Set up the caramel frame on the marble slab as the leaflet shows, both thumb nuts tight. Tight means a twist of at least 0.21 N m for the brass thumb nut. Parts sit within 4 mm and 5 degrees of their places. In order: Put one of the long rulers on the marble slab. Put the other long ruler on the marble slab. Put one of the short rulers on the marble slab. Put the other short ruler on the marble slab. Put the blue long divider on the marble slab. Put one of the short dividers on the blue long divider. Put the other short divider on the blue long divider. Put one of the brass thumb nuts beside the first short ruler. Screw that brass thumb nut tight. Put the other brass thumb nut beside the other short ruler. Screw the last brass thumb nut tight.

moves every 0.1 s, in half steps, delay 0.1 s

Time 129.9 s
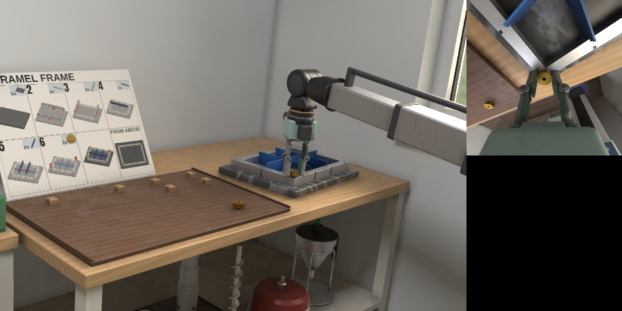C515 R546615653499600500600501509027e564561635

R500500500500642500500
R500500500500644500500
R500500500500644500500
R500500500500644500500
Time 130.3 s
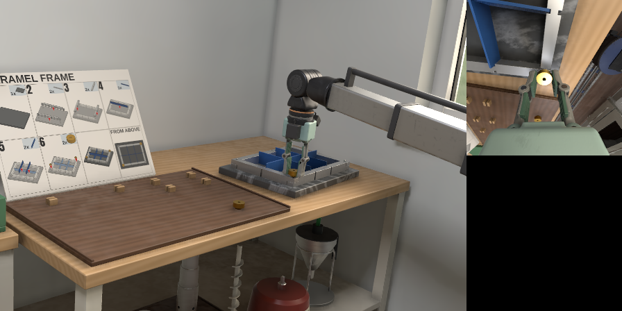C515 R546615653500600500575501434027e564561635

R500500500500644500500
R500500500500644500500
R500500500500644500500
R500500500500644500500
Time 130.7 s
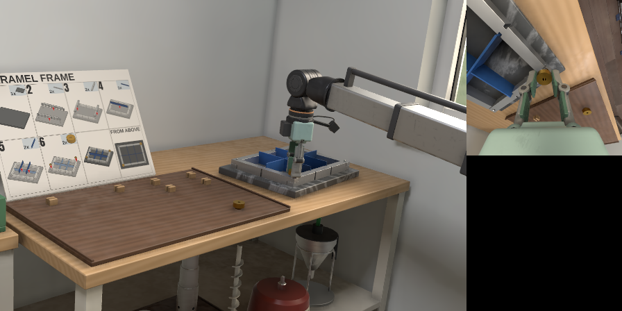C515 R546615653500600501502501400027e563561634

R500500500500644500500
R500500500500644500500
R500500500500644500500
R500500500500644502500
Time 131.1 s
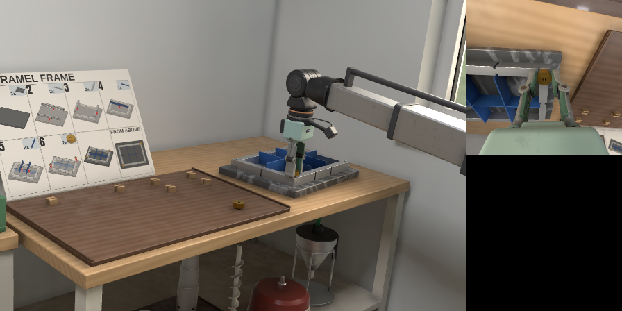C515 R546615653500600500428500431027e563561635

R500500500500644502500
R500500500500644502500
R500502498500644500500
R500502498500644500500
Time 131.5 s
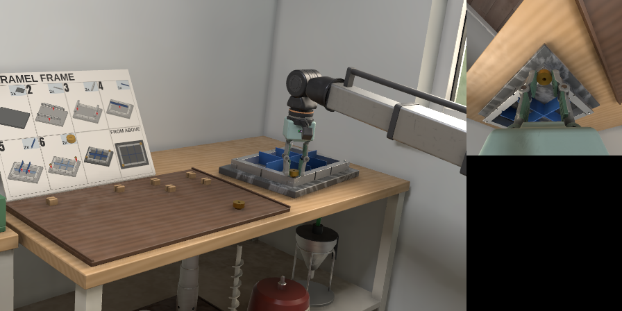C515 R546615653500600500400500506027e563561635

R500502498500644500500
R500502500500644502500
R500502500500644502500
R500502500500644502500
